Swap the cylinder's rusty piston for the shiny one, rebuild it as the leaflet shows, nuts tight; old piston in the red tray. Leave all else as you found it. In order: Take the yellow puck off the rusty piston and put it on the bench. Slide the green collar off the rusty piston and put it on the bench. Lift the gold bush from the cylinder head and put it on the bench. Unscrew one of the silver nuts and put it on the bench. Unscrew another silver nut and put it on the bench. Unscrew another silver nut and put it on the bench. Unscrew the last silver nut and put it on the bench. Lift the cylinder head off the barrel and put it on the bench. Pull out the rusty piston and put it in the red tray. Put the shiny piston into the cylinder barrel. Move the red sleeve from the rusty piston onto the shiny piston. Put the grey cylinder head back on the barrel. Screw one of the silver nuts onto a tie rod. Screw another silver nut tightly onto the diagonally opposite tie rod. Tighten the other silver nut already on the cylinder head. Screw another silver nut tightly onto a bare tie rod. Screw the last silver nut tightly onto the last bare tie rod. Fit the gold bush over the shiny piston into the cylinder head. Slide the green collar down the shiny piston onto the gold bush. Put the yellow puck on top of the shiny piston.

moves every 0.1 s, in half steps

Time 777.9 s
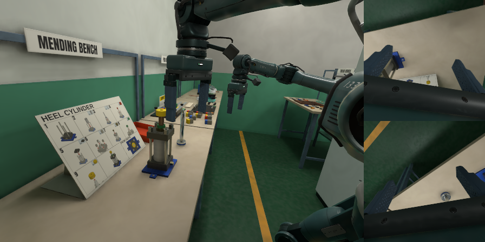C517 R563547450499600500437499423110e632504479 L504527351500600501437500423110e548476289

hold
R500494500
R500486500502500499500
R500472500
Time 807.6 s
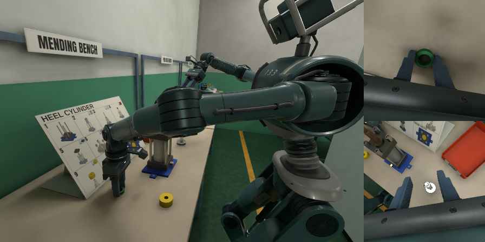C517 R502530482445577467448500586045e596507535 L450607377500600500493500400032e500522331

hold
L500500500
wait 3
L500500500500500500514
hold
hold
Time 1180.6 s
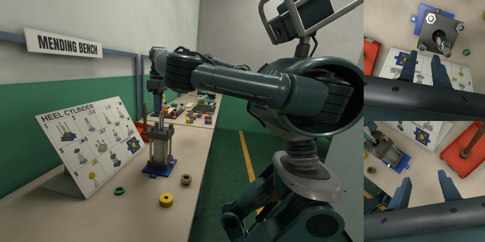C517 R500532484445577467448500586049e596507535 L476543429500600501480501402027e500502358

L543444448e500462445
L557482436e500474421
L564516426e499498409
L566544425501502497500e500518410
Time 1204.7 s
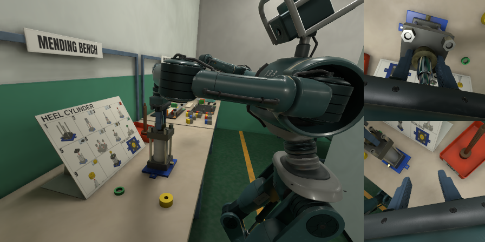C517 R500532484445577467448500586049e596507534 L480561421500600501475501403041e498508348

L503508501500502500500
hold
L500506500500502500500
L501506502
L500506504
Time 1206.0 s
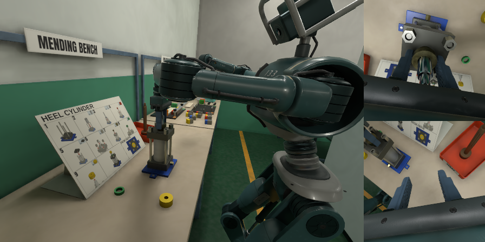C517 R500532484445577467448500586049e596507534 L480561421500600500473500404041e498508349

L505506507502498499500
L505506507502494499500
hold
L505506507504502498500
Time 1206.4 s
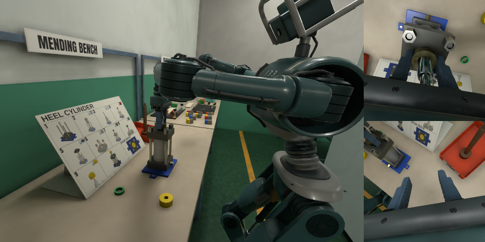C517 R500532484445577467448500586049e596507534 L480561421499600499476499403041e498507349

L505506507504506498500
L505506507501506497500
L507504506501502497500
L505506507501496497500
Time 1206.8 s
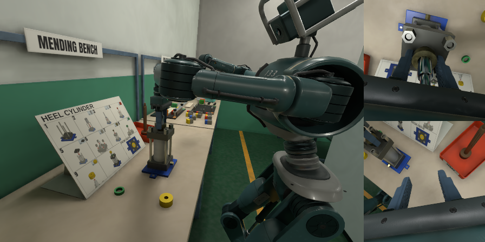C517 R500532484445577467448500586049e596507535 L480561421499600500474499404041e498508349

L505506507503494497500
L507506506504498498500
L506504504502502499500
L505506502501504497500
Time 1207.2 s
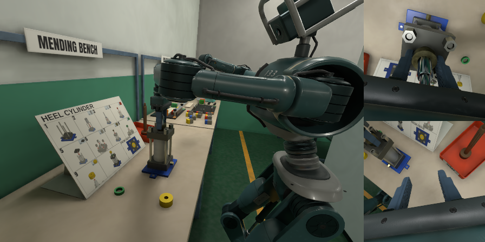C517 R500532484445577467448500586049e596507535 L480561421499600500476500403041e498508348

L504506500501504497500
L502506499
hold
L502508499
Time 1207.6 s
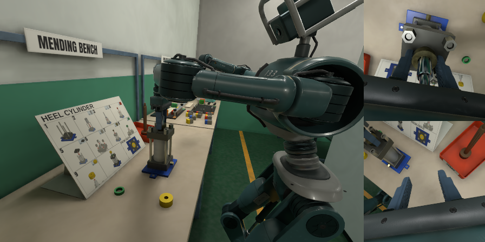C517 R500532484445577467448500586049e596507535 L480561421499600501474500403041e498508348

hold
L502510499500500500500
L502512499
L500514500
L500516500501500497500
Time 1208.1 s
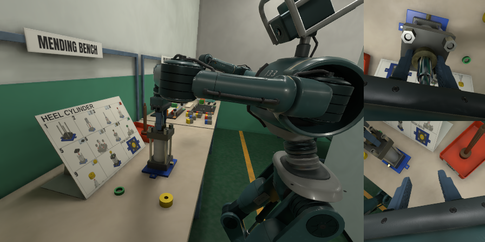C517 R500532484445577467448500586049e596507535 L480561421499600501474501403041e498508348

L503518501
L502518499
L502520499
L502524499
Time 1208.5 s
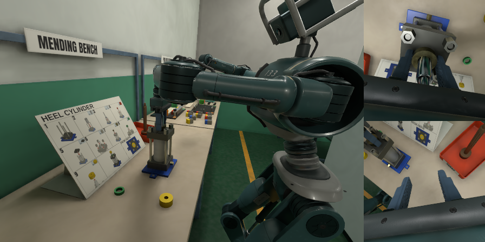C517 R500532484445577467448500586049e596507535 L480562421499600502474502403041e498509347

L502524499
L502526499
L502526499500500496500
L502528499
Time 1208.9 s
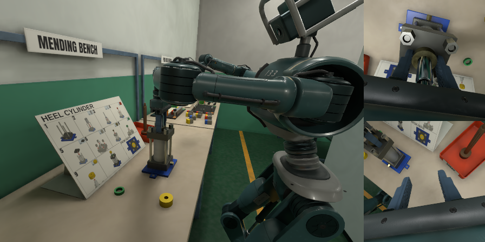C517 R501532484445577467448500586049e596507535 L480564421500600502474502403041e498510347

L501530497
L501534497499500498500
L501538497
L501542497497500497500
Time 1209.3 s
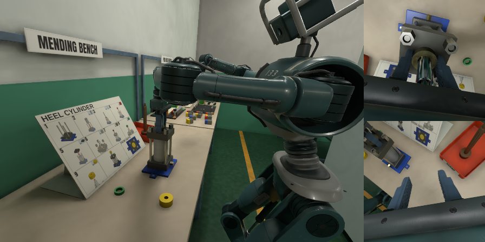C517 R501532484445577467448500586049e596507535 L480564421499600501474501403041e498509348

L501544497
L500544496495502498500
L500542496494502496500
L500538496
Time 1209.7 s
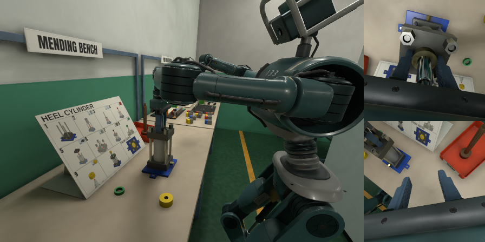C517 R501532484445577467448500586049e596507535 L480564421500600501474501403041e498510348

L500536496
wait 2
L498512496497502499500
L501520493495502498500
L501522493
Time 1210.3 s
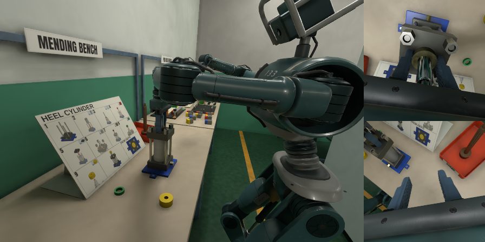C517 R500532484445577467448500586049e596507535 L480564421500600501474501403041e498510348

hold
hold
hold
L498500501500500500500
hold
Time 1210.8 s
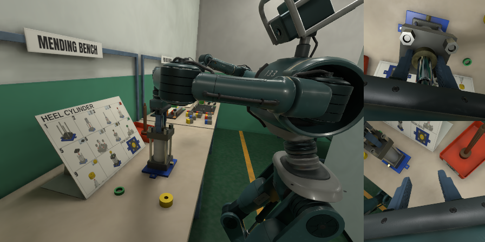C517 R500532484445577467448500586049e596507535 L480564421500600501474501403041e498510348

hold
hold
L497502499500500500514
hold
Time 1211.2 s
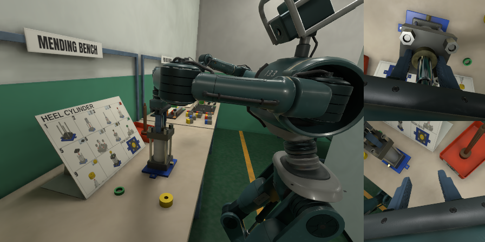C517 R500532484445577467448500586049e596507534 L480564421500600501474501403049e498510348

hold
hold
L501502497
L502500495496502500500
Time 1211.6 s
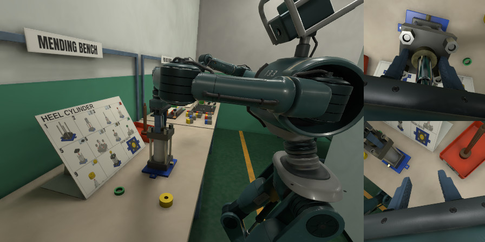C517 R500532484445577467448500586049e596507535 L480564421500600500474501403056e498509348

L503496492493502499500
L502486495
L502482499
L500488500
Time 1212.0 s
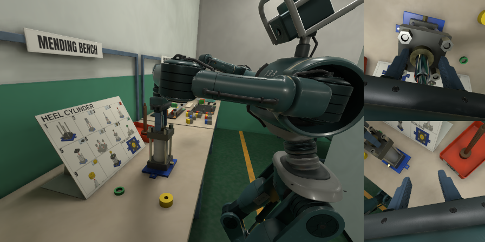C517 R500532484445577467448500586049e596507534 L480561420501600498474498404055e498508348

hold
hold
L500500500500500500473
hold
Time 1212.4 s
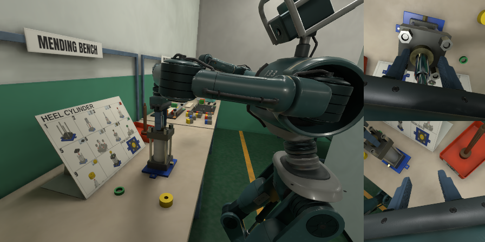C517 R500532484445577467448500586049e596507535 L480561420501600498473498404049e498508348

hold
L498502496
hold
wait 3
L500500500500500500500
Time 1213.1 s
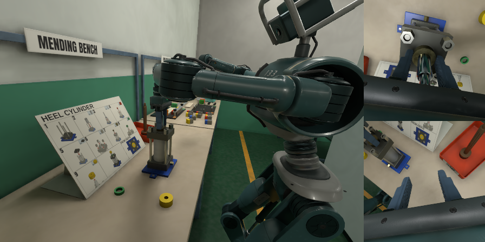C517 R500532484445577467448500586049e596507535 L481561420501600498473499404041e498508349

hold
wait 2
L499500498500500500514
hold
hold
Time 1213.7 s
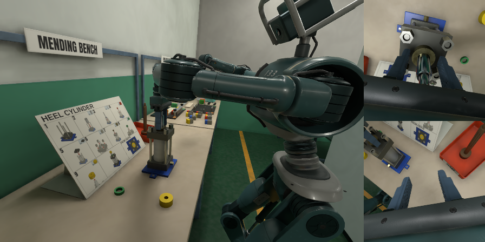C517 R500532484445577467448500586049e596507534 L481561420501600498473499404055e498508349

hold
L500498500
L499490498
L498480496498500501500
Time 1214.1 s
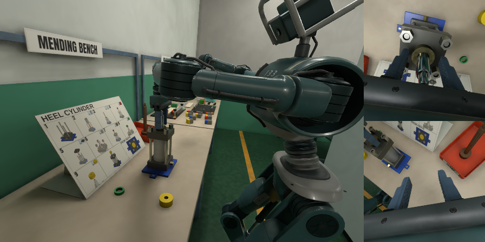C517 R500532484445577467448500586049e596507535 L480559420501600498473499404055e498507348

L499466498
L500458500
L500454500
L500454500
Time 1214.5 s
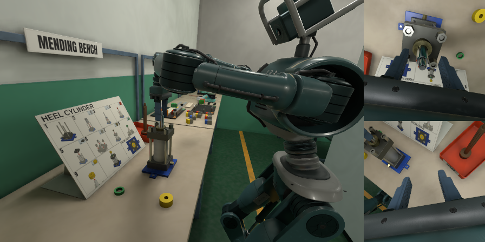C517 R500532484445577467448500586049e596507535 L480550420501600498473498404055e499503349

L500464500
L500474500
L500488500
hold
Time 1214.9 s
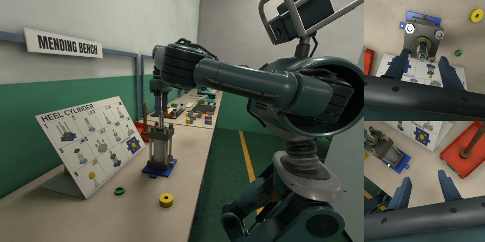C517 R500532484445577467448500586049e596507535 L480545420501600498473498404055e499500349

L500500500500500500474
hold
hold
hold
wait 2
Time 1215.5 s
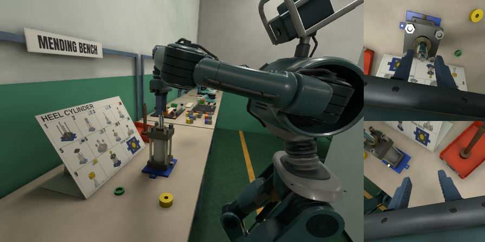C517 R500532484445577467448500586049e596507535 L480545420501600498473498404034e499500349

hold
hold
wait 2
L501510502
L499520503502500499500
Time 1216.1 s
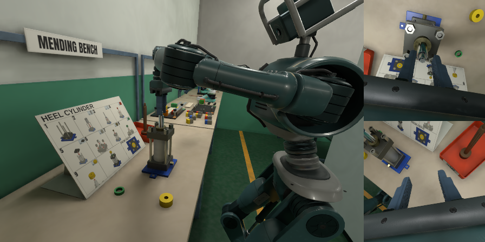C517 R500532484445577467448500586049e596507535 L480547420501600498473498404029e499501349

L499526503
L500530500
L500530500
L498530501
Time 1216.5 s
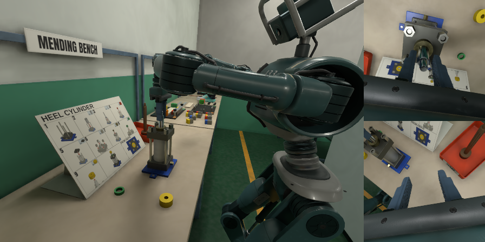C517 R500532484445577467448500586049e596507535 L480553420501600498473499404029e499504349

L499530503
L501530502
L501526502
L500522500
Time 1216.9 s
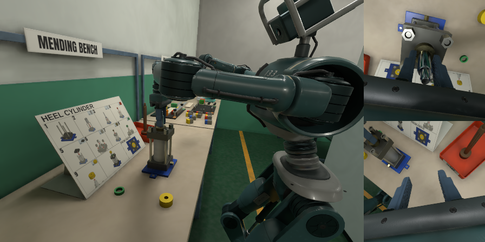C517 R500532484445577467448500586049e596507535 L480558421501600498473499404029e498507349

L500512500
L500504500
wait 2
L500504500
L500508500
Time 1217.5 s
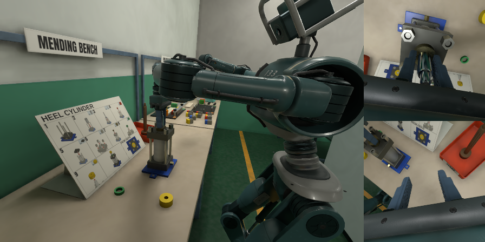C517 R500532484445577467448500586049e596507535 L480560421501600499473499404029e498508349

L500512500
L499514498
L499518498
L499522498
